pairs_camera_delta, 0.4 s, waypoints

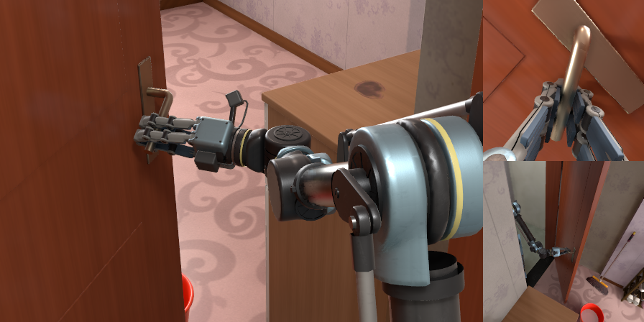R -162 -51 1294, -94 -16 30, 19 47 86, 10. Camera 1655, -2 -86 -51

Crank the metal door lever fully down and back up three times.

position x=-2 y=-4 z=-6 rotation rx=-8.0 ry=-0.9 rz=+2.0 grip=-10
